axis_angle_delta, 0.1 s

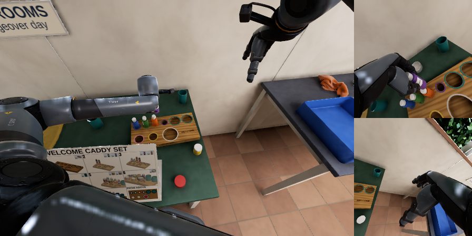R 551 -84 497, 0 0 -100, 100 0 0, 96, tips 17 -13 122, 29 106 123, 6 107 125, -18 107 121. L 584 272 203, -1 0 -100, -88 -48 1, 24, tips 17 -25 123, 25 -66 125, 6 -66 124, -13 -42 57. Base. Head 16 52. Camera 123 21 732, 59 17 -79, 28 -96 0

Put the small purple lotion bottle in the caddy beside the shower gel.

right position: 0.0 0.0 0.0; rotation: 0.32 -0.95 -0.02 0.1; thumb: 0.0 0.0 0.0
left position: 1.0 -3.0 -1.1; rotation: -0.23 -0.27 -0.94 0.9; gripper: 0.9; thumb: 0.0 -1.1 -0.2; index: -0.1 0.7 -0.2; middle: 0.0 0.5 -0.2; ring: 0.0 -0.1 0.0
base: 0.0 0.0 0.0
